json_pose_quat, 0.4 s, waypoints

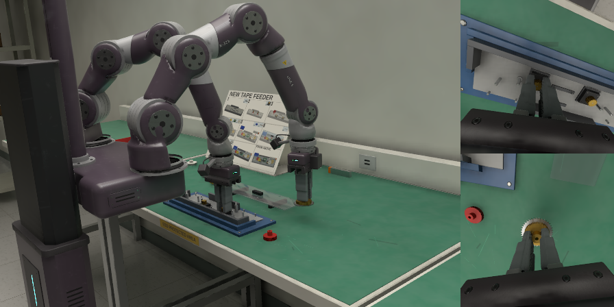R 440 -272 81, 0 0 -100, 94 35 0, 15. L 312 -85 37, -1 1 -100, -17 99 1, 12. Base. Camera -484 -1183 527, 58 77 -24, 79 -61 -6
{"right": {"position": [0.440, -0.272, 0.081], "rotation": [0.002, -0.571, -0.821, -0.002], "gripper": 0.015}, "left": {"position": [0.312, -0.085, 0.037], "rotation": [0.002, 0.085, -0.996, -0.004], "gripper": 0.012}, "base": [0.000, 0.000, 0.000]}

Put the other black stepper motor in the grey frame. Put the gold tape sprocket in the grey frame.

{"right": {"rotation": [0.002, -0.569, -0.822, 0.000], "gripper": 0.000}, "left": {"position": [0.310, -0.083, 0.036], "gripper": 0.001}}
